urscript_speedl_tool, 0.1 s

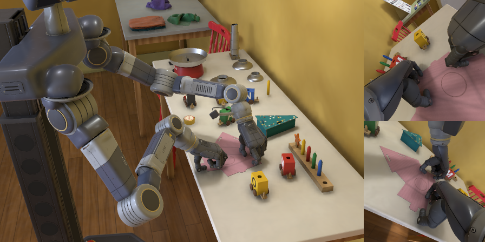R 49 878 1171, 10 100 2, 98 -10 17, 18, tips 16 24 107, 17 69 107, 6 44 74, -10 40 66, -21 39 60. L 180 879 1208, 1 100 -1, -42 1 91, 24, tips 16 -19 106, 16 -74 107, 6 -43 74, -10 -40 66, -21 -39 60. Base. Camera 876, -3 50 86, 100 6 0

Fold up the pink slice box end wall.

speedl(in_tool([0.000, 0.003, -0.012, 0.00, 0.00, 0.00]), a=5) # right
rq_move(210) # right
set_thumb([0.000, 0.000, 0.000]) # right
set_index([0.000, 0.000, 0.000]) # right
set_middle([0.000, 0.000, 0.000]) # right
set_ring([0.000, 0.000, 0.000]) # right
set_little([0.000, 0.000, 0.000]) # right
speedl(in_tool([0.000, 0.000, 0.000, 0.00, 0.00, 0.00]), a=5) # left
rq_move(186) # left
set_thumb([0.000, 0.000, 0.000]) # left
set_index([0.000, 0.000, 0.000]) # left
set_middle([0.000, 0.000, 0.000]) # left
set_ring([0.000, 0.000, 0.000]) # left
set_little([0.000, 0.000, 0.000]) # left
set_base([0.000, 0.000, 0.00])
